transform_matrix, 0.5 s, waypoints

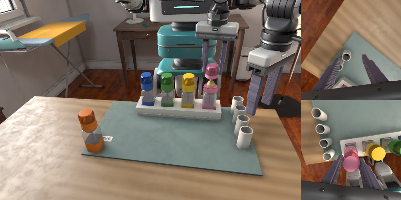R 332 112 214, 0 0 -100, -29 -96 0, 45. L 540 230 211, 0 0 -100, 73 -68 0, 64. Base. Camera 1050 57 558, -80 -21 -56, -21 98 -7
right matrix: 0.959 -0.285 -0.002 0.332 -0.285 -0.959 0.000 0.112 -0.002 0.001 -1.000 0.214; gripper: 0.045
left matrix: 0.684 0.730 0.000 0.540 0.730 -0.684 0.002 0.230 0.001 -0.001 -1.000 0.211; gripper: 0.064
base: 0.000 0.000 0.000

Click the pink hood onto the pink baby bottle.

right matrix: 0.958 -0.285 -0.002 0.332 -0.285 -0.958 0.000 0.113 -0.002 0.001 -1.000 0.173; gripper: 0.036
left matrix: 0.684 0.729 -0.001 0.540 0.729 -0.684 0.002 0.230 0.001 -0.002 -1.000 0.211
